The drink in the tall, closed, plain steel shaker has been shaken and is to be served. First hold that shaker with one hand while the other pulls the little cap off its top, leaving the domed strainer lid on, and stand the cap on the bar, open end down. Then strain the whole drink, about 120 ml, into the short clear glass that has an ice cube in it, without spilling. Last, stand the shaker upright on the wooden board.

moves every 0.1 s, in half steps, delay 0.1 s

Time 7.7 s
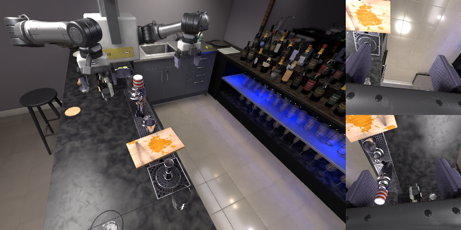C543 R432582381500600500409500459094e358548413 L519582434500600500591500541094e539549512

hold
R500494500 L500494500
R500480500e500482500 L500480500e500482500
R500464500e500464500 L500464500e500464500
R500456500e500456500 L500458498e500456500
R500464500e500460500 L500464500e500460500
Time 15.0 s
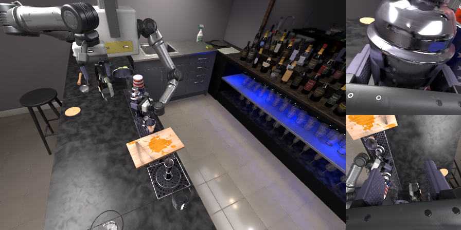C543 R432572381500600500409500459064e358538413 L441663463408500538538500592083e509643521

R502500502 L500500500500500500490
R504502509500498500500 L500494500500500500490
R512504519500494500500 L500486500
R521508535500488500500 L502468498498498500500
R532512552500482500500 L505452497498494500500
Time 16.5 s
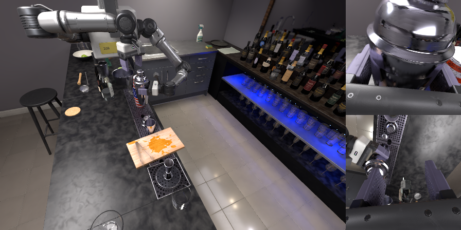C543 R456582422500600500437500422064e375539416 L455629455400500497497500600083e526633534

R547516578500474500500 L553478471500470500500
R545516575500474500500 L544482477500474502500
R540516568500478500500 L530486484500480502500
R534514559500482500500 L519492490500488500500
R526510542500486500500 L510496494
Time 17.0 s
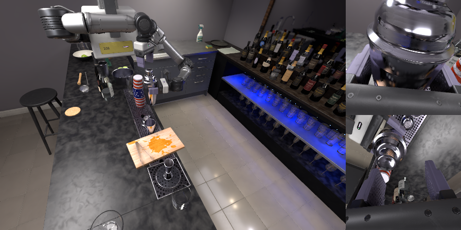C543 R468586442500600500457500410064e390541421 L467624448404500471471500596083e530630541

R515506526500490500500 L505498497500498500500
R506502511
hold
hold
hold
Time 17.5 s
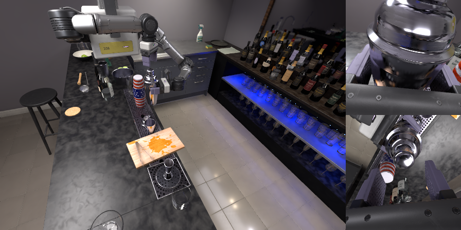C543 R472588449500600500464499407064e395542423 L469624447405500469469500595083e530629541

hold
R500506500
R500516500
R500528500
R500536498
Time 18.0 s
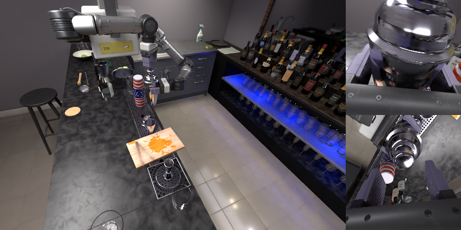C543 R472589449500600500464500407064e395542423 L469624447405500469469500595083e530629541

R500540498e501516496
R500540500e501516496
R498536500e501516496
R500530500e501514496 L500498500
R500518500
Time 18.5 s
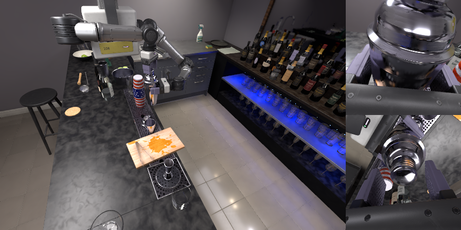C543 R472599449500600500464500407064e395547422 L469624447405500469469500595083e530629541

R500510500
R500506500
hold
hold
R500500500502500500460
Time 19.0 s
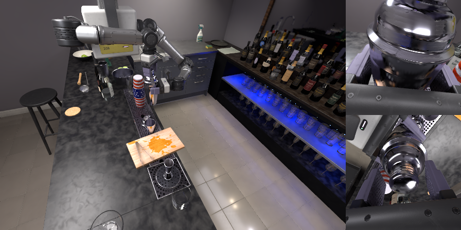C543 R472602449500600500464500407064e395549421 L469624448405500469469500595083e530629541

R500500500502500500460
R500500498500500500460
R500498498498500500460
R500498500500500500460
R500500500500500500460
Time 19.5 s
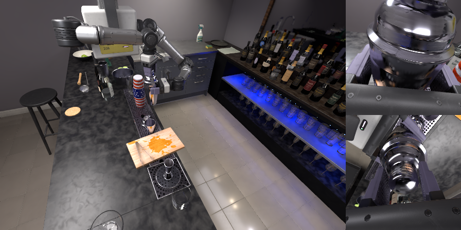C543 R472602449500600500464500407042e395549421 L469624448405500469469500595083e530629541

R500500500500500500490
R500500500500500500490
R500498500500500500490
R500496500
R500492500
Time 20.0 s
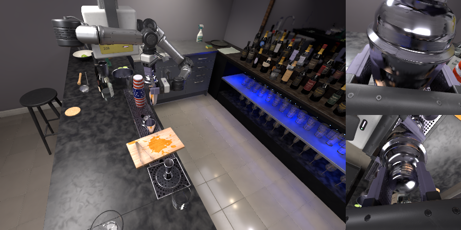C543 R472602449500600500464500407040e395549421 L469624448405500469469500595083e530629541

R500486500
R500478500
R500468500
R498460500
R493464496
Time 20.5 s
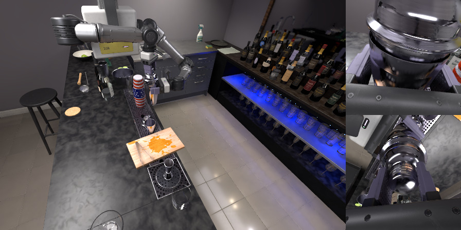C543 R472598449500600500464500407040e395547422 L469624448405500469469500595083e530629541

R478466487
R458470477
R443478471
R435490467
R441498471e439498479
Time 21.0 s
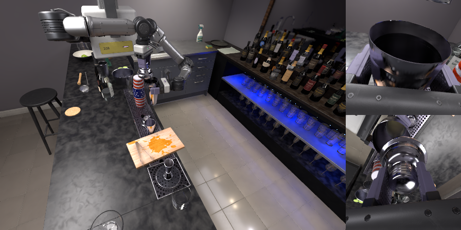C543 R464590444500600500464500407040e386543419 L469624447405500469469500595083e530629541

R458500478e456498486
R478500489e477494495
R493500496
hold
hold
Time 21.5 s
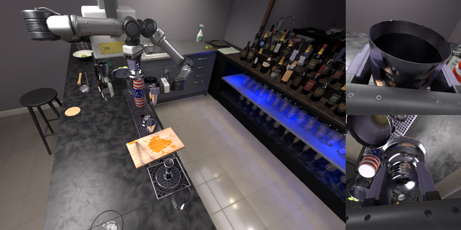C543 R454590440500600500464500407040e376542415 L469624448405500469469500595083e530629541

R507498504500496500500
R517498508500492500500
R530500515500486500500
R542500522500480500500
R554500526500476498500
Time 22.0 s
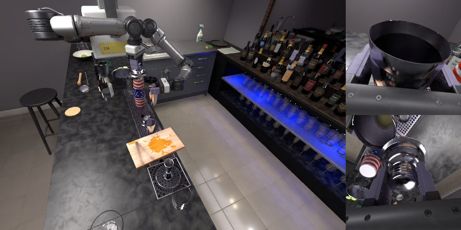C543 R457590441500600500470500405040e380542416 L469624447405500469469500595083e530629541

R557502529500474498500
R550506525500476500500
R537512520500482500500
R522518511500490500500
R511524505500494500500
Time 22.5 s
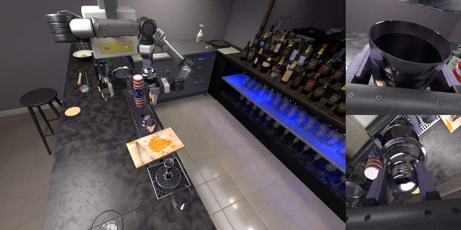C543 R470591448500600500490500400040e393545421 L469624448405500469469500595083e530629541

R504526501
R500526500
R500524500
R500522500
R500520500
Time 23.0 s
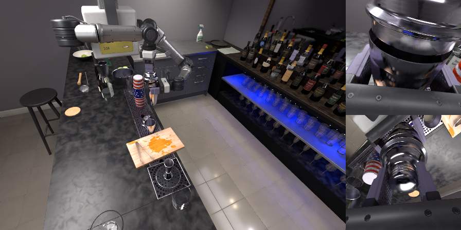C543 R472598449500600500493500400040e395549421 L469624448405500469469500595083e530629541

R500516500
R500512500
R500506500
R500502500
hold
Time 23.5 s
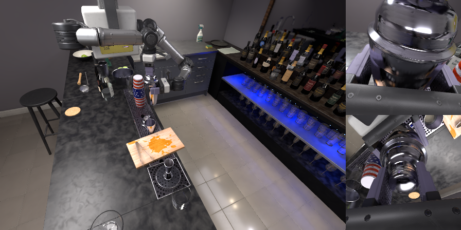C543 R472602449500600500493500400040e395551421 L469624448405500469469500595083e530629541

hold
R494506501 L494502501
R485512503 L485508503
R470522508e480502489 L470518508
R459530511 L459524509
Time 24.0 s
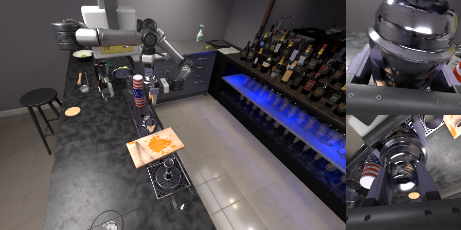C543 R470603449500600500493500400040e394551420 L467625448405500469469500595083e530630542

R448536513 L448532513
R442540514 L442536514
R439544515 L439538515
R441544516 L441540516
R448550513 L448544513
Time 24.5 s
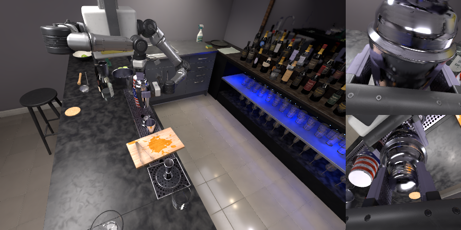C543 R458611452500600500493500400040e385554415 L455633451405500469469500595083e524636543

R455554511 L455550511
R465560509 L465556509
R476564507 L476558505
R487562503 L487558503
R493558503e502530498 L494554501
